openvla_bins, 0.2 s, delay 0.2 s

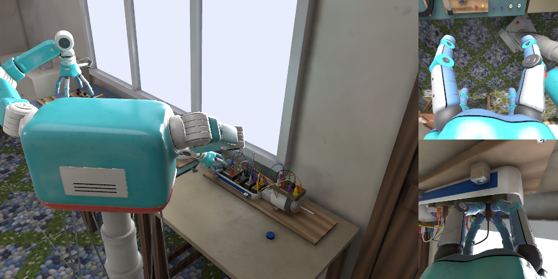R 63 133 1710, 73 46 50, 25 -86 44, 23, tips 0 -15 122, 15 0 121, 0 21 123, -20 0 123. L -566 -199 1465, -1 86 51, 100 4 -4, 126, tips 0 73 123, 73 0 123, 0 -73 123, -73 0 123. Base. Camera 1046, 2 -86 -50

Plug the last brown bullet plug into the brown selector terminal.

127 128 127 128 128 128 56 128 127 128 129 128 128 128 128 128 128 128 128 128 128 128 128 128 128 255 128 128 128 128 128 128 128 128 128 128 128 128 128 128 128
